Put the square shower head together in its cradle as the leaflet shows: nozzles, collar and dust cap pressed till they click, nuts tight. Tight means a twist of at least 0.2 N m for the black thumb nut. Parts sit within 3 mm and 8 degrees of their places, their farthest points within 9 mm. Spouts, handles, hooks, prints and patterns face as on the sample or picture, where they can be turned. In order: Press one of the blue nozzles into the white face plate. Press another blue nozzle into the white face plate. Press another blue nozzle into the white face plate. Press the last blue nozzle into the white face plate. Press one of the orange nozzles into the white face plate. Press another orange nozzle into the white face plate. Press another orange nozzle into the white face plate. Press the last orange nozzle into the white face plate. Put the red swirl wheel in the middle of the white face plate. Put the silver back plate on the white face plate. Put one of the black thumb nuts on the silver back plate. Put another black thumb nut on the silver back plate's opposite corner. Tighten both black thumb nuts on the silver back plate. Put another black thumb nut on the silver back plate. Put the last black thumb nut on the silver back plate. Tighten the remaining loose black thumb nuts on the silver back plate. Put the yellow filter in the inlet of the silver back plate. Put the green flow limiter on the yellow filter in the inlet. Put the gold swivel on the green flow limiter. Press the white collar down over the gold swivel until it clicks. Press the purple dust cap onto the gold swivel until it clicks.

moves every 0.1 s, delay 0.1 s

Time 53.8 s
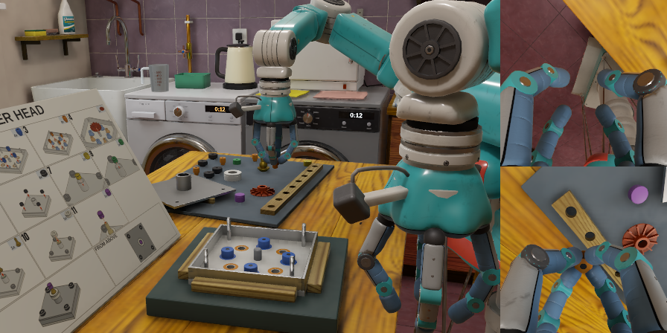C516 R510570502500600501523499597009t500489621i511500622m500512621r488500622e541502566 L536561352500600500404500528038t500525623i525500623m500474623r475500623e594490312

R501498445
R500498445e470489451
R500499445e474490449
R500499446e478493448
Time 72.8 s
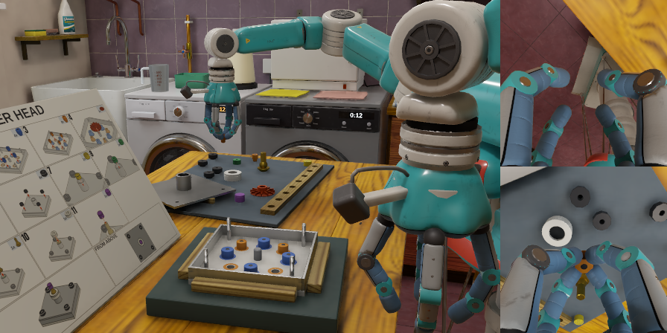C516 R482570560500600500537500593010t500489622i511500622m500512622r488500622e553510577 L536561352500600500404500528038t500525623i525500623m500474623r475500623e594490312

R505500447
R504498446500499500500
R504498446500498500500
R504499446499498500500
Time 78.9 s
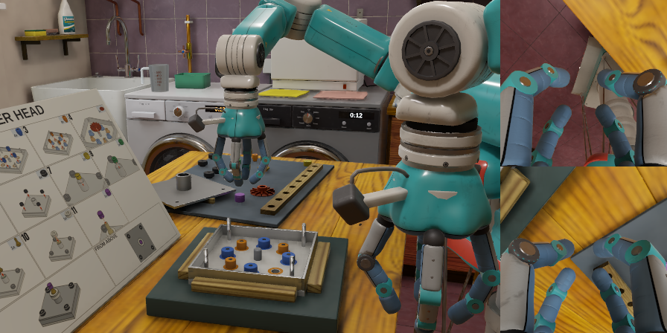C516 R495571481500600500523500597027t500480623i520500623m500520623r480500623e524499545 L536561352500600500404500528038t500525623i525500623m500474623r475500623e594490312

R504500556
R504500556
R505500556e535509534
R505499556e536509530
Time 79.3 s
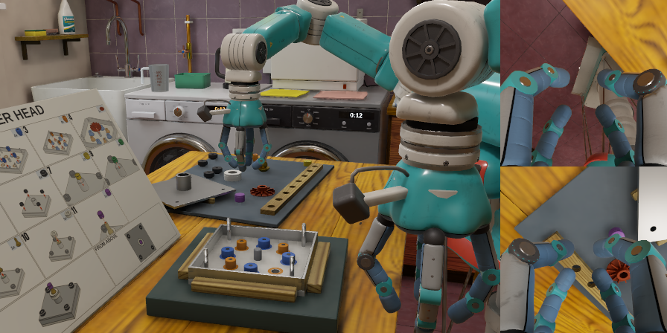C516 R496572506500600500523500597027t500480623i520500623m500520623r480500623e538504564 L536561352500600500404500528038t500525623i525500623m500474623r475500623e594490312

R504498555e537511528
R504499556500500500500e536513524
R504500555e534512520
R504500556
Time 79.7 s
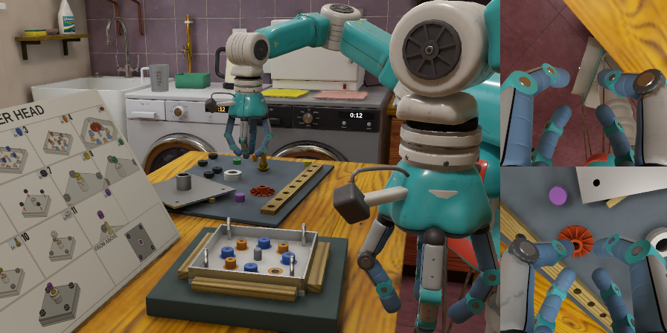C516 R497572530500600500523500597027t500480623i520500623m500520623r480500623e553508576 L536561352500600500404500528038t500525623i525500623m500474623r475500623e594490312

R504499556
R504499556
R503499556
R503499556
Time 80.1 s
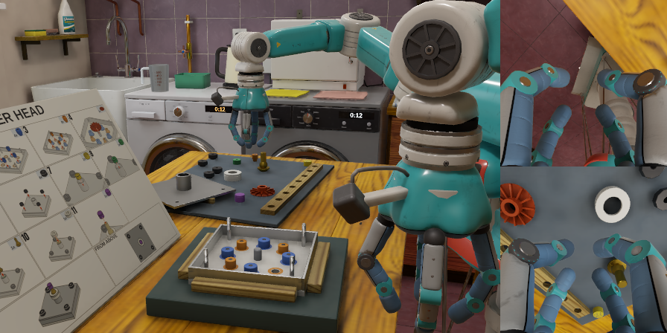C516 R499572554500600500523500597027t500480623i520500623m500520623r480500623e566513582 L536561352500600500404500528038t500525623i525500623m500474623r475500623e594490312

R504500556
R504500556e512508504
R504501555e507505502
R503511548e502503501
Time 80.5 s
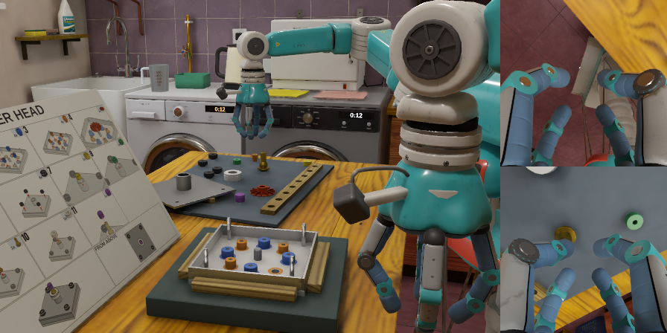C516 R500572579500600500523500597027t500480623i520500623m500520623r480500623e573515584 L536561352500600500404500528038t500525623i525500623m500474623r475500623e594490312

R503522539500500500500
R501524523
R501521509
R500512501
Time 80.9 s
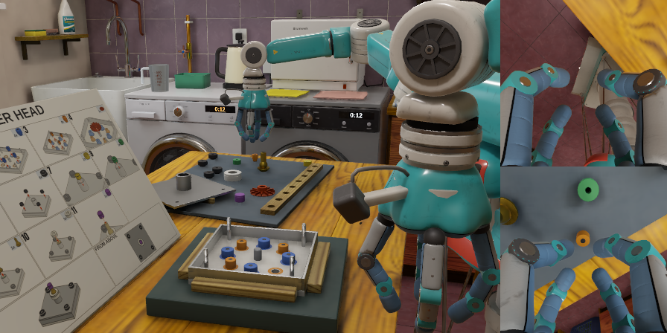C516 R501580596500600500523500597027t500480623i520500623m500520623r480500623e573516584 L536561352500600500404500528038t500525623i525500623m500474623r475500623e594490312

hold
hold
hold
R501505498
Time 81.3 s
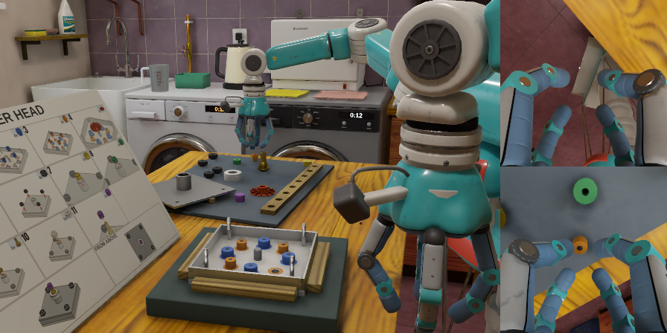C516 R501583596500600500523500597027t500480623i520500623m500520623r480500623e572516584 L536561352500600500404500528038t500525623i525500623m500474623r475500623e594490312

R501512496t500503500i496500500m500496500r504500500
R501514497t500509500m500495500r505500500
R500513499t500504501i495500500m500495500r505500500
Rt500504500i495500500m500495500r506500500
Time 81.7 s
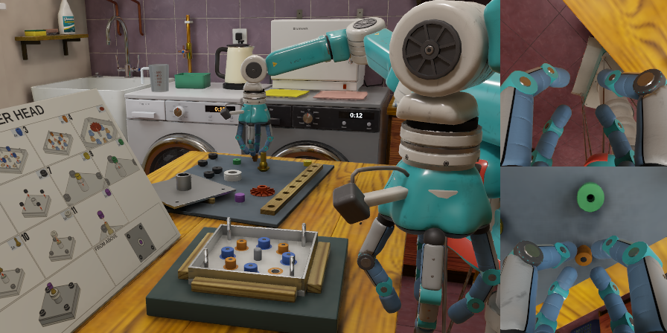C516 R501588595500600500523500597019t500485623i518500623m500517623r483500623e572516584 L536561352500600500404500528038t500525623i525500623m500474623r475500623e594490312

R501502500t500503500i495500500m500495500
Rt500502499i497500499m500497498r504500498
Rt500510495i486500493m500486492r514500492
Rt500518489i475500483m500475482r525500482
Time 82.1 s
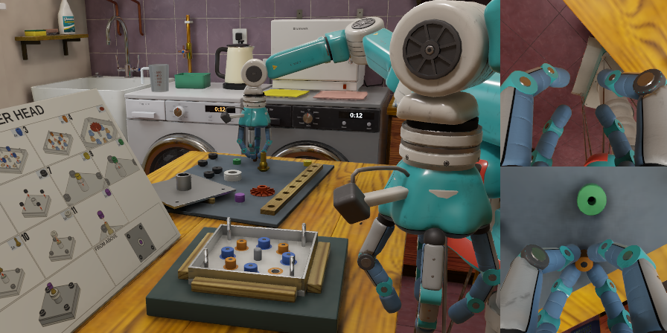C516 R502590595500600500523500597013t500487623i514500623m500513623r487500623e571516584 L536561352500600500404500528038t500525623i525500623m500474623r475500623e594490312

R500497500t500523484i470500476m500469476r530500476
R500489500t500521485i471500477m500470477r529500477
R501479500m500471478r529500478
R501466497i472500479
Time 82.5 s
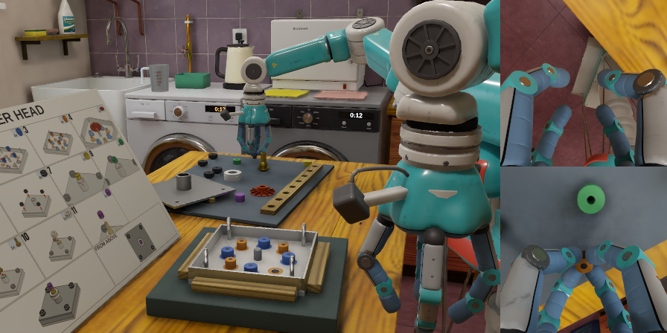C516 R501587595500600500523500597009t500489622i512500621m500512621r489500621e571516584 L536561352500600500404500528038t500525623i525500623m500474623r475500623e594490312

R502458491
R502462476
R502472461
R502485451
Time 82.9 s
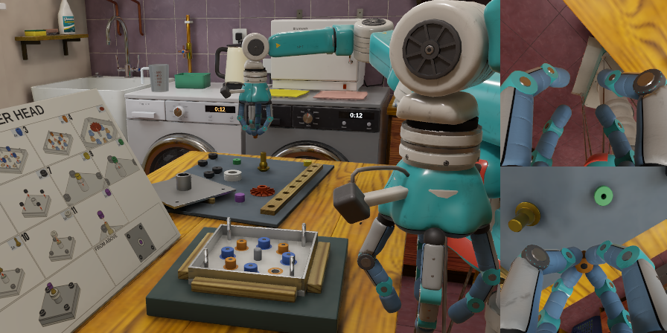C516 R502572587500600500523500597009t500489622i512500621m500512621r489500621e575516585 L536561352500600500404500528038t500525623i525500623m500474623r475500623e594490312

R502494447
R502499446
R502499446500500500500
R502499446
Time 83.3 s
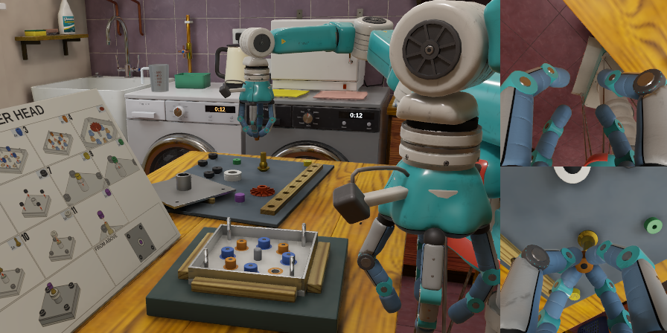C516 R502570564500600500523500597009t500489622i512500621m500512621r489500621e574515584 L536561352500600500404500528038t500525623i525500623m500474623r475500623e594490312

R502499446
R502499446
R502499445
R502499446
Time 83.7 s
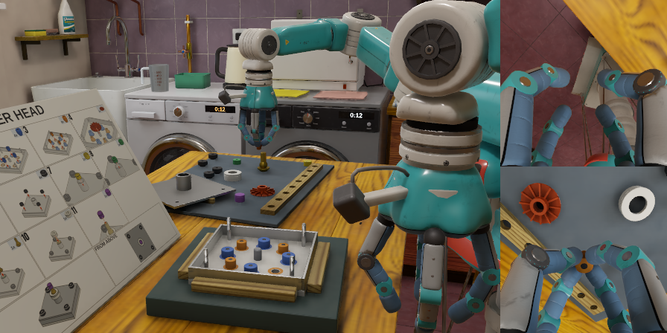C516 R503570541500600500523500597009t500489622i512500621m500512621r489500621e565512582 L536561352500600500404500528038t500525623i525500623m500474623r475500623e594490312

R502499447e468486483
R502498446500500500500
R502497447
R503499446
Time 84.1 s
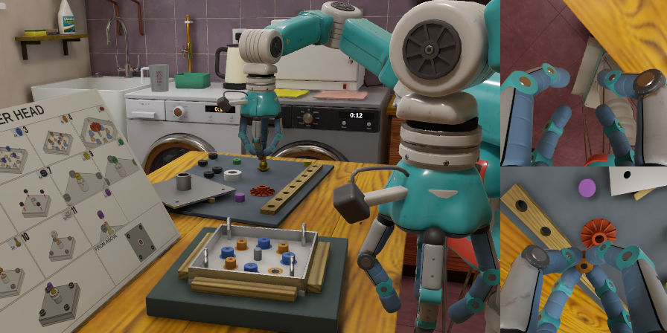C516 R504570517500600501523500597009t500489622i512500621m500512621r489500621e551506575 L536561352500600500404500528038t500525623i525500623m500474623r475500623e594490312

R502499447
R502499446e465486463
R502498445e467486459
R502498446e469488457
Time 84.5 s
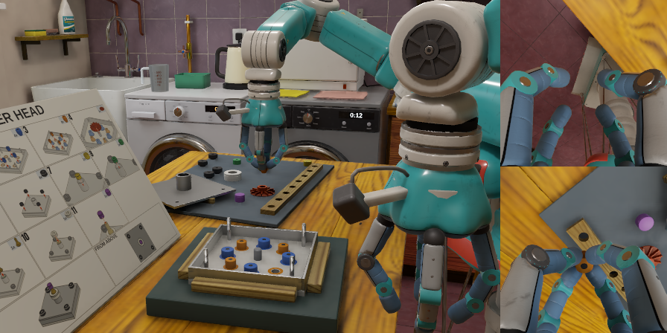C516 R505570494500600501523499597009t500489622i512500621m500512621r489500621e536501561 L536561352500600500404500528038t500525623i525500623m500474623r475500623e594490312

R502498446e472490455
R502499446
R501498446t500521485i472500478m500471479r528500479
R501498446
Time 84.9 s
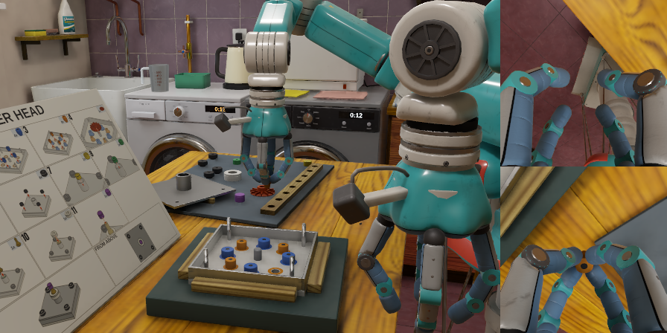C516 R505570470500600500523500597009t500489622i512500621m500512621r489500621e523496541 L536561352500600500404500528038t500525623i525500623m500474623r475500623e594490312

R502499446
R503499446e489499448
R502498446e493499448
R502498446
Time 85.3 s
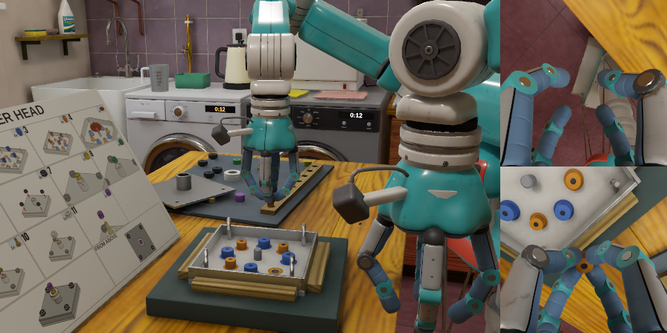C516 R506570446500600500523500597009t500489622i512500621m500512622r489500621e516496519 L535561352500600500404500528038t500525623i525500623m500474623r475500623e594490312

R502500447
R502507451
R501513459
R501518475
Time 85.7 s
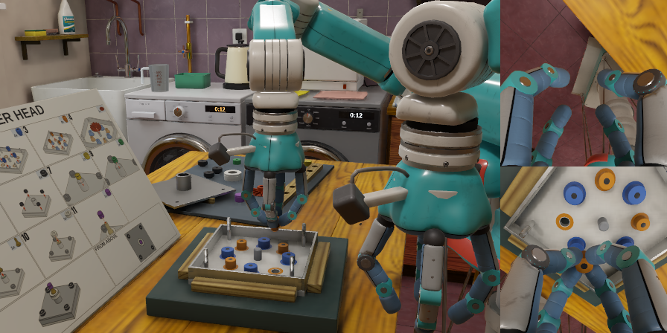C516 R507572424500600500523500597009t500489622i512500621m500512622r489500621e515499497 L536561352500600500404500528038t500525623i525500623m500474623r475500623e594490312

R501518491
R501511499
hold
R501499500
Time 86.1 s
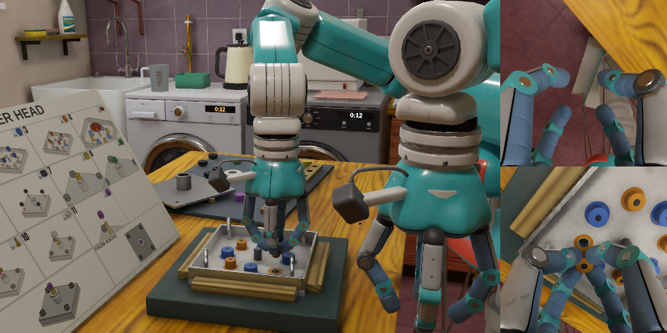C516 R507579420500600500523500597009t500489622i512500621m500512622r489500621e515504489 L535561352500600500404500528038t500525623i525500623m500474623r475500623e594490312

hold
R500499500
R501505500
R501511500
R501512500
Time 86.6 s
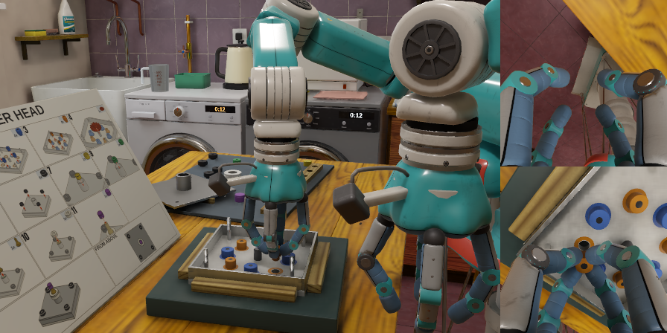C516 R507581420500600500523500597009t500489622i512500621m500512622r489500621e514504489 L536561352500600500404500528038t500525623i525500623m500474623r475500623e594490312

R500511501
R501511501
R501511501
R501514501
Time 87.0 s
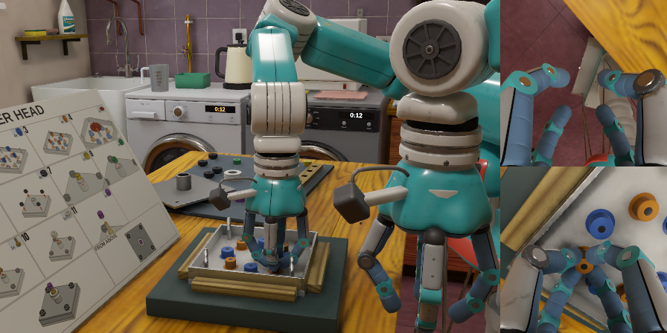C516 R507585420499600500523501597009t500489621i511500621m500512621r489500621e514507489 L536561352500600500404500528038t500525623i525500623m500474623r475500623e594490312

R501516502
R501513502t500520486m500471478r529500478
hold
hold
R501504501t500511494i484500491m500483491r516500491
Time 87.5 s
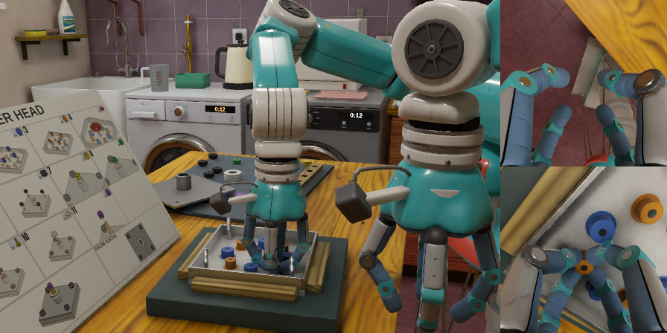C516 R507586420499600499523501597009t500489621i511500621m500512621r489500621e513508489 L536561352500600500404500528038t500525623i525500623m500474623r475500623e594490312

R501497500t500501500i499500500m500499500r501500500e502497497
R500496500t500499500i501500500m500501500r499500500
Rt500498500i502500500m500502500r498500500
Rt500498499i502500499m500502499r498500499
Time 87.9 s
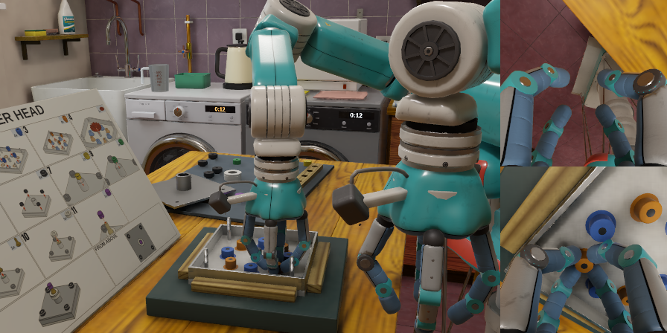C516 R507586420500600500523500597013t500487622i514500622m500514622r487500622e514507488 L536561352500600500404500528038t500525623i525500623m500474623r475500623e594490312

hold
R501497500
R501489500
R501479502t500495501i504500501m500505501r495500501
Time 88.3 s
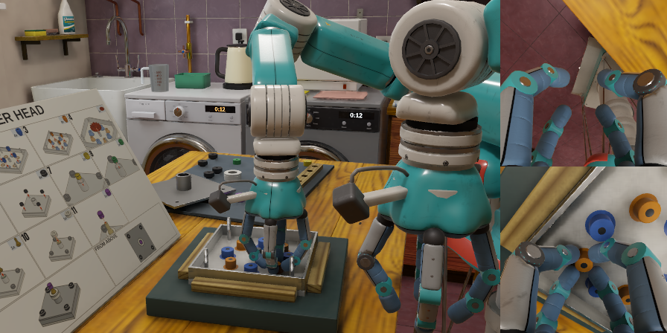C516 R507585420500600500523500597016t500486621i515500621m500515622r485500621e514507488 L535561352500600500404500528038t500525623i525500623m500474623r475500623e594490312

R501468510t500492501i507500501m500507501r492500501
R501464521t500492502i507500502m500507501
R501474536i506500502r495500501
R501488549r497500501
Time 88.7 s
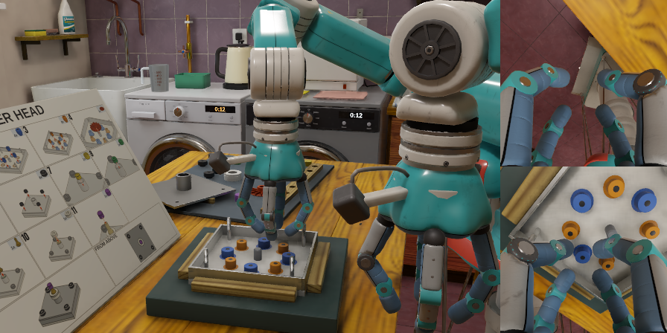C516 R507572426499600500523500597030t500478623i521500622m500522623r479500622e515500494 L536561352500600500404500528038t500525623i525500623m500474623r475500623e594490312

R500497555t500499500e502491552
R500499556t500499500e505494552
R500499555e508497552
R500500555m500501500e511500551
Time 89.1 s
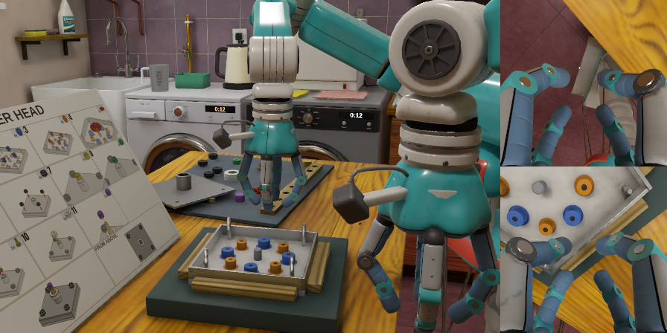C516 R506571449500600500523500597033t500477623i523500623m500523623r477500623e516496516 L536561352500600500404500528038t500525623i525500623m500474623r475500623e594490312

R500500555e514502551
R500500555e518504551
R500500556e522506550
R500500555e525507548
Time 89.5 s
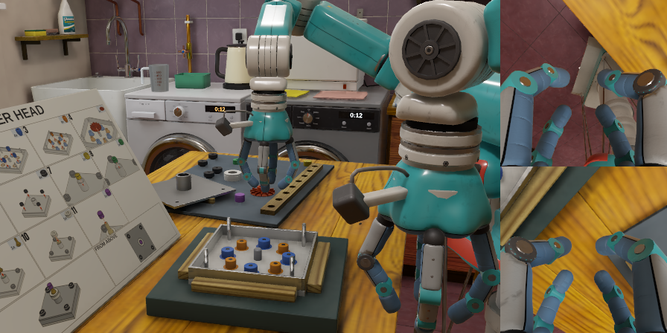C516 R506572473500600500523501597034t500476623i523500623m500524623r477500623e522496539 L536561352500600500404500528038t500525623i525500623m500474623r475500623e594490312

R500499555
R500499555
R500500556
R500500555
